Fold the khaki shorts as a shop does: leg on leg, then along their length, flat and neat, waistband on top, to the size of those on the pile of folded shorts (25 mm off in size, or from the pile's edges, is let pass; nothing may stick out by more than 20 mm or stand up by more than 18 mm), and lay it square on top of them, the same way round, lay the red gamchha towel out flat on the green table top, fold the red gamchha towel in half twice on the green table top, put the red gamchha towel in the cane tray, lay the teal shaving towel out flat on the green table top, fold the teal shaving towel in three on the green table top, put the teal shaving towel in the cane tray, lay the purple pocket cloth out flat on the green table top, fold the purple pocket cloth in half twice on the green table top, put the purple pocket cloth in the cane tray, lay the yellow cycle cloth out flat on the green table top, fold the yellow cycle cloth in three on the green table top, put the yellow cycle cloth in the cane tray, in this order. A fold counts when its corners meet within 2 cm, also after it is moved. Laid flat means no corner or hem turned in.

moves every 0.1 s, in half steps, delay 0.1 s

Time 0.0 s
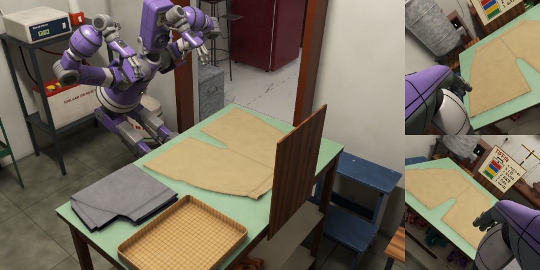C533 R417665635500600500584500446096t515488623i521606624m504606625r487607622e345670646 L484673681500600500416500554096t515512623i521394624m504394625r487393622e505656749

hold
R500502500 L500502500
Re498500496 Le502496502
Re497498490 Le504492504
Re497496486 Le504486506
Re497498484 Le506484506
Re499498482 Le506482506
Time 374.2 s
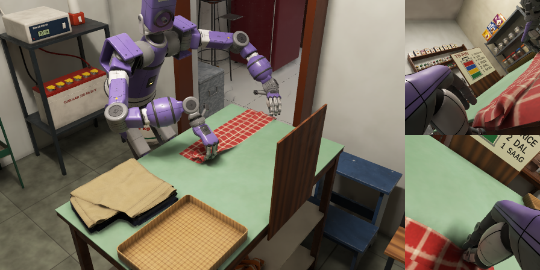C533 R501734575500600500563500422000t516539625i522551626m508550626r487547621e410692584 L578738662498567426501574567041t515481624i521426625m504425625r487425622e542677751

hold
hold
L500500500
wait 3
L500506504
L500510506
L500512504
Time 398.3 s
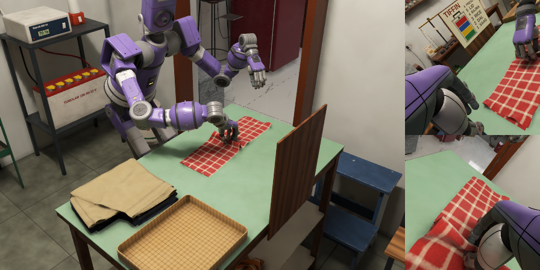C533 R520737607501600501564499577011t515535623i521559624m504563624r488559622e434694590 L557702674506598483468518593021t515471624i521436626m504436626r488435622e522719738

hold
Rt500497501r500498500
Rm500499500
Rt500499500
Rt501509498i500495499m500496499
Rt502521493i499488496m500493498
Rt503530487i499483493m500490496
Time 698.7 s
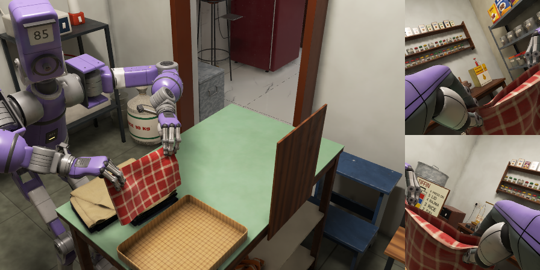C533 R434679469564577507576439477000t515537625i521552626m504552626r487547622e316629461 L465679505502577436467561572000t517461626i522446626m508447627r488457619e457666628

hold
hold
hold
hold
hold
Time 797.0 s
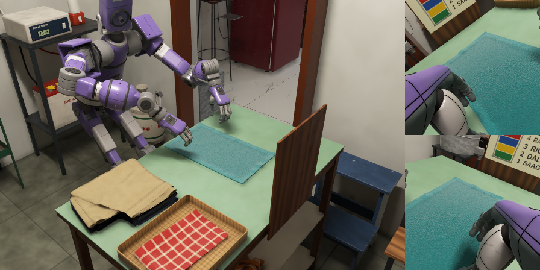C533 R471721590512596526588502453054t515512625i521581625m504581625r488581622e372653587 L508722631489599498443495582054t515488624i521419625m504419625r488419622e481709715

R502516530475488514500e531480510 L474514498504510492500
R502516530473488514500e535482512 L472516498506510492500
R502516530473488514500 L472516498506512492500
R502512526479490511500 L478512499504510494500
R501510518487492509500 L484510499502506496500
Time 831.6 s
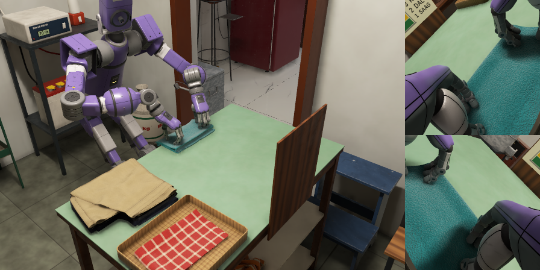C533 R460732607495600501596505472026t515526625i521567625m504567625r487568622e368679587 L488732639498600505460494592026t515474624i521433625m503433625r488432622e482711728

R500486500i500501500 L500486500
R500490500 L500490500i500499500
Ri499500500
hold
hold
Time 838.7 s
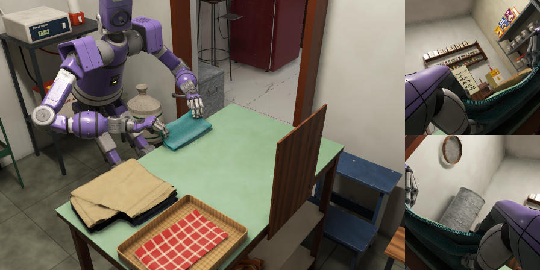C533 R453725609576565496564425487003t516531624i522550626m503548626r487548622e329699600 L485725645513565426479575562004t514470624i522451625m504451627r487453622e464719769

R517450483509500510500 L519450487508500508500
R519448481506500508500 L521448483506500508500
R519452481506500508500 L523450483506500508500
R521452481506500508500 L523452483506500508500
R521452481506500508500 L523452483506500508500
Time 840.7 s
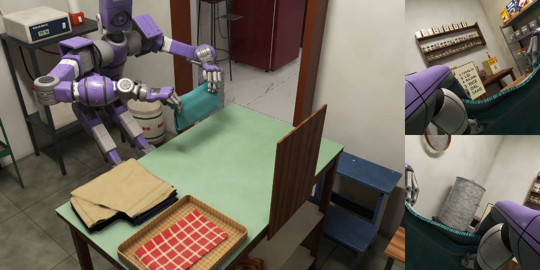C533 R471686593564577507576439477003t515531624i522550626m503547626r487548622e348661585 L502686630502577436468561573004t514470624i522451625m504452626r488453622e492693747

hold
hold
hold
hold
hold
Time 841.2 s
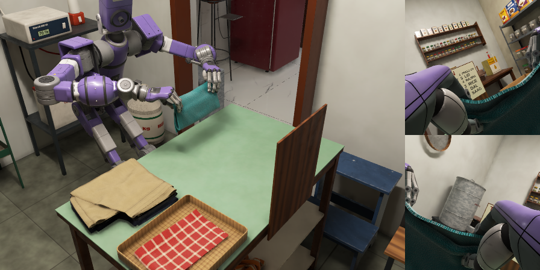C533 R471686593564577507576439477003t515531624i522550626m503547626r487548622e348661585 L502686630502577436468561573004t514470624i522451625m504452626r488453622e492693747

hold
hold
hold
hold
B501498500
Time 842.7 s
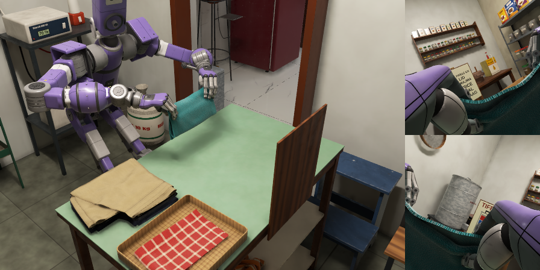C533 R465686577564577507576439477003t515531624i522550626m503547626r487548622e342661568 L497686613502577436468561572004t514470624i522451625m504452626r488453622e487693731

B515468500
L502500498 B515467500
B515465500
B516463500
B517461500
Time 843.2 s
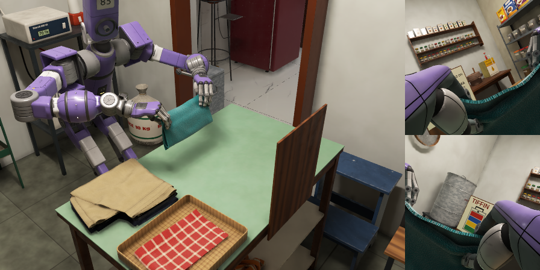C533 R460686559564577507576439478003t515531624i522550626m503547626r487548622e337661550 L491686595502577436468561572004t514470624i522451625m504452626r488453622e481693712

B518460501
B518459501
B518459500
B519458500
B519458500
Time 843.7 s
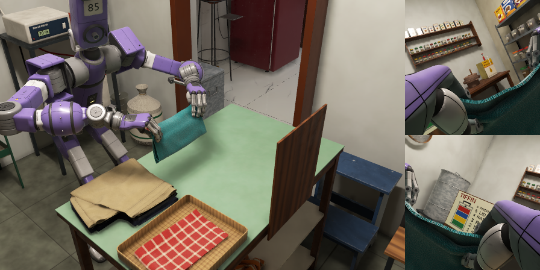C533 R453686537564577507576439478003t515531624i522550626m503547626r487548622e330661528 L484686573502577436467561572004t514470624i522451625m504452626r488453622e474693690

B518459500
R500500502 B518459500
B518459501
B518460501
B518461500
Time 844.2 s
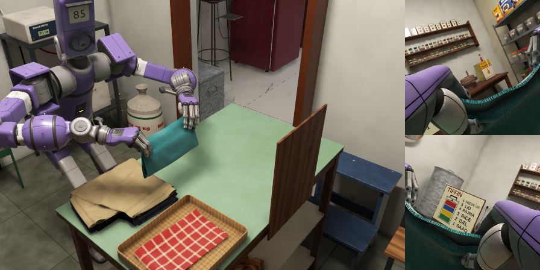C533 R446686514564577507576439478003t515531624i522550626m503547626r487548622e323662506 L478686551502577436467561572004t514470624i522451625m504452626r488453622e467693668

B517462500
B516464500
B516465500
B515467500
B514469500
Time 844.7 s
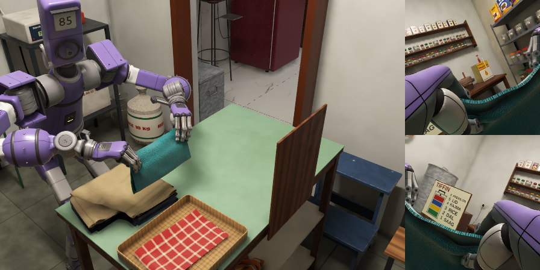C533 R440686495564577507576439478003t515531624i522550626m503547626r487548622e317662486 L472686531502577436467561572004t514470624i522451625m504452626r488453622e461693649

B513471501
B512473500
B511475500
B510478500
B509481501
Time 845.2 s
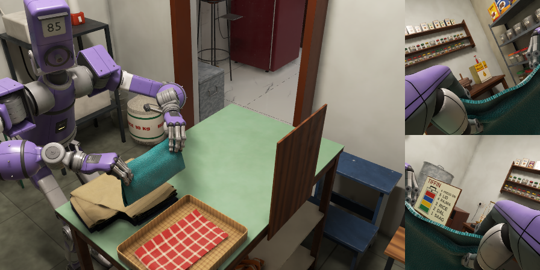C533 R436686481564577507576439478003t515531624i522550626m503547626r487548622e313662472 L467686517502577436467561572004t514470624i522451625m504452626r488453622e457693635

B507484500
B505487500
B504489500
B503493500
B502496500
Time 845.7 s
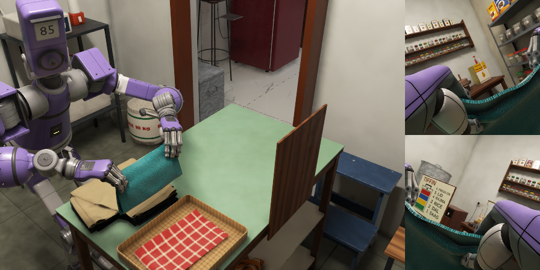C533 R434686474564577507576439478003t515531624i522550626m503547626r487548622e311662465 L465686510502577436467561572004t514470624i522451625m504452626r488453622e455693628

hold
hold
hold
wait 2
R500500500 L500500500
R504500496 L504500496
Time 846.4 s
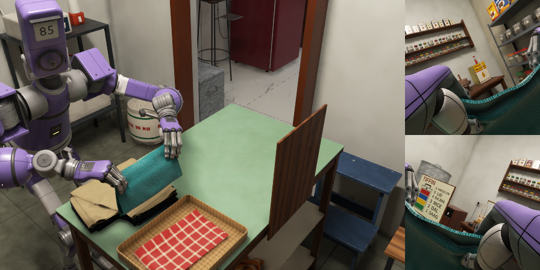C533 R434686474564577507576439478003t515531624i522550626m503547626r487548622e311662465 L465686510502577436467561572004t514470624i522451625m504452626r488453622e454693628

R509500489 L511500487
R519500479 L521500479
R528502466 L530500468
R536502460498502498500 L536502462498500500500
R538502458 L540504458498500498500
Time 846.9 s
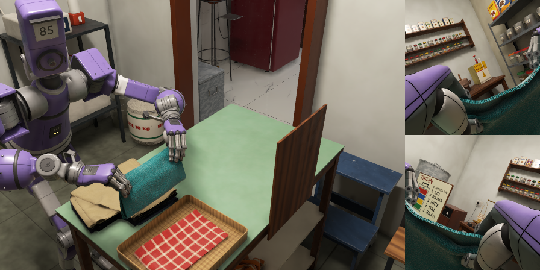C533 R440686468564577507576439478003t515531624i522550626m503547626r487548622e316660464 L471686504502577436467561572004t514470624i522451625m504452626r488453622e455693621

R538504462 L540504460
R538502462 L540504462
R538502462 L540506464
R538504464498502498500 L540506464500502498500
R540506464 L542506463498500498500
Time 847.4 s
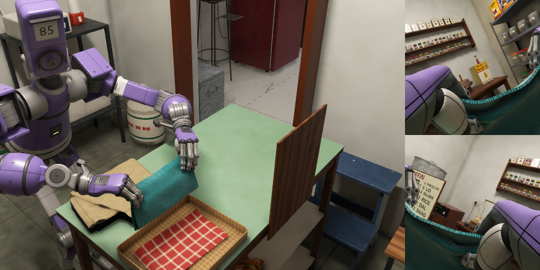C533 R450687458565576506575438478003t515531624i522550626m503547626r487548622e327656465 L481688493502576435469562572004t514470624i522451625m504452626r488453622e456691610

R542510461498500498500 L542508463498500498500
R542508461498500498500 L542512463498500496500
R542512463498502498500 L544514463498500496500
R542516463498502496500 L542516463498498496500
R540520464498500496500 L540518466498498496500
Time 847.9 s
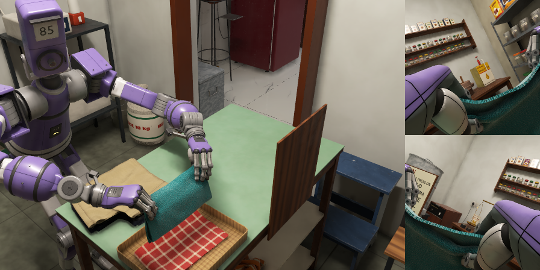C533 R460690448566575504574436479003t515531624i522550626m503548626r487548622e341654468 L492691484504575434470564571004t514470624i522451625m504452626r488453622e455689598

R538522466496500498500 L538520468
R534522470496500498500 L536524472498500498500
R532530472498502498500 L535528474498500498500
R530538472498502498500 L531538474498500496500
R525538476 L525540478
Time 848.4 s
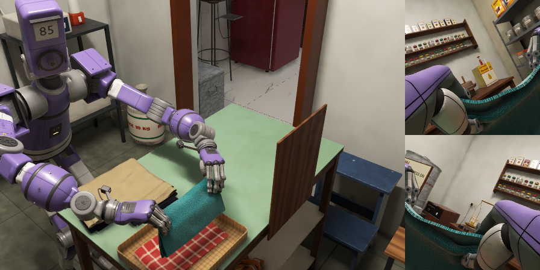C533 R469698440568573503572434480003t516531624i522550626m503548626r487548622e356659473 L501697476505573432472566569004t514470624i522451625m504451626r488453622e451689585

R519534483498500498500 L519536483
R511522489 L513524489
hold
R500502498
hold
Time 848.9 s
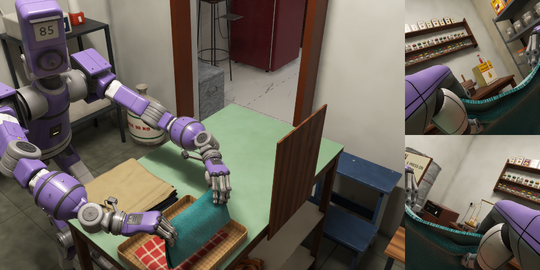C533 R472702438569573502572433481003t516531624i522550626m503548626r487548622e362664476 L504703473506573432472567569004t514470624i522451625m504451626r488453622e448688579

hold
hold
hold
L502500502
hold
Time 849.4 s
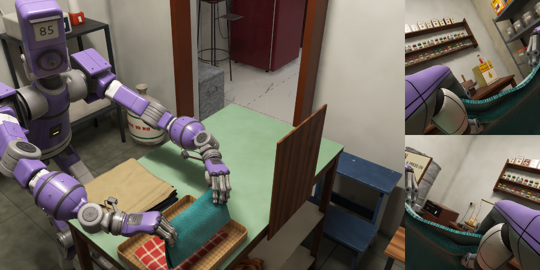C533 R472703438569573502572433481003t516531624i522550626m503548626r487548622e362664476 L504703473506573432472567569004t514470624i522451625m504451627r488453622e448688579

hold
hold
R500506500 L500506502
R500512500 L500512502
R500518500 L500518502
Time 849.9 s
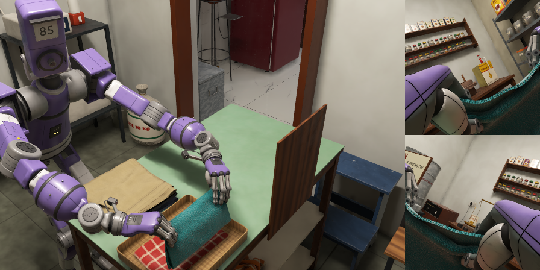C533 R472704438568573502572433481003t516531624i522550626m503548626r487548622e362665477 L504704474506573432472567569004t514470624i522451625m504451627r488453622e448688579

R498520500 L498522500
R498522500 L498524502
R496522502 L498522504
R492518506 L494516508
R487514509502500502500 L491512511500500502500
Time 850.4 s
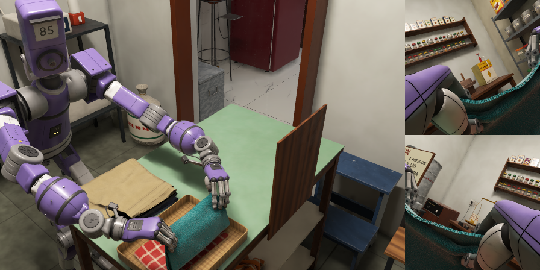C533 R472709438569573502572433481003t516531624i522550626m503548626r487548622e362669476 L503709474506573432472567569004t514470624i522451625m504451627r488453622e447692579

R485512511 L487512513502500502500
R485512513502500502500 L485512515e510516535
R483514513 L485514515502500502500
R483512513502500502500 L485512515
R483512513 L485512513
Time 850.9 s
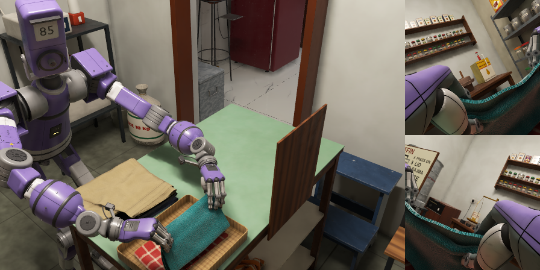C533 R468712442568574503573434479003t516531624i522550626m503548626r487548622e355669473 L499712478505574433471565570004t514470624i522451625m504451627r488453622e449696587

R485510513 L485512513
R487508511500500502500 L489508511502500502500
R490506509 L490508509
hold
hold
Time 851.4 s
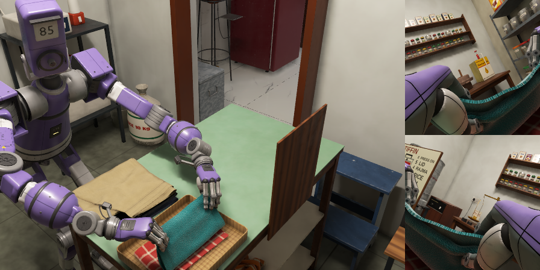C533 R465714444567574503573435479003t515531624i522550626m503548626r487548622e350670471 L496715480505575434470564570004t514470624i522451625m504451626r488453622e449698591

R500500500
hold
hold
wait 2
R496502502 L498502504
R494506504502500502500 L494506506
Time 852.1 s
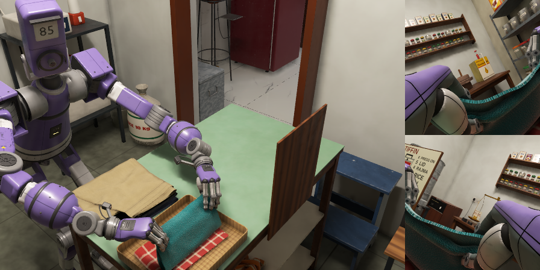C533 R465714444567574503573435479003t515531624i522550626m503548626r487548622e350670471 L496715480504575433470565570004t514470624i522451625m504451626r488453622e449698592

R490510507 L490510509502500502500
R488512509502500504500 L489514511502500504500
R485514511502500504500 L489514513504500504500
R487514511504500504500 L489514513
R485516511 L487512511502500502500
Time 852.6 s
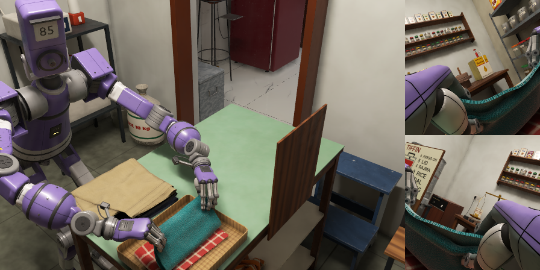C533 R462717447565576505575437478003t515531624i522550626m503548626r487548622e347672469 L494718483503576435469563572004t514470624i522451625m504451626r488453622e450700596

R487514511502500502500 L487516511502500504500
R487514511502500504500 L489516513504500504500
R487514511504500504500 L489514513504500504500
R485514511504500504500 L487512513504500504500
R485516511502500504500 L487512513504500504500
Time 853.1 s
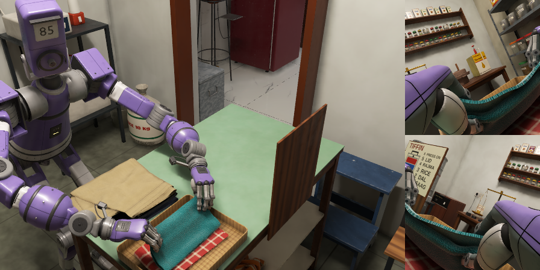C533 R459721449563577507576440476003t515531624i522550626m503548626r487548622e343674468 L490721485501577437467560573004t514470624i522451625m504451626r488453622e450702600

R487514511502500506500 L487514513504500504500
R487514511504500506500 L489516511504500504500
R487512511504500504500 L489514513504500504500
R487514511504500504500 L489512513502500504500
R485514511502500504500 L487512513502500504500
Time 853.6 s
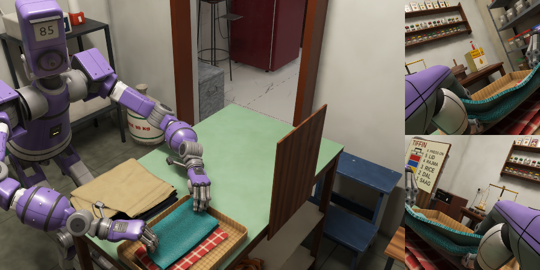C533 R455725452561579509578443474003t515531624i522550626m503548626r487548622e339676468 L487725489499579439465557575004t514470624i522451625m504451626r488453622e450703604

R485512511502500504500 L487512511504500504500
R485514513502500504500 L487514513504500504500
R487510511502500504500 L489512513502500504500
R488512509502500504500 L491510511502500504500
R492506504502500502500 L492506506
